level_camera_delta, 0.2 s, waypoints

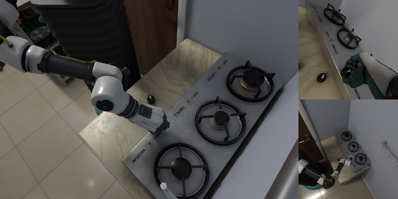R -38 565 252, 0 100 1, 99 0 -16, 28, tips 15 25 124, 24 68 126, 6 68 126, -10 43 56, -22 42 51. Base. Camera 683, -8 84 53, 100 9 0

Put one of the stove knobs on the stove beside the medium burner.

R506497486500533500485t501514497i499492498m500492498r500499500l501499501 B500500500
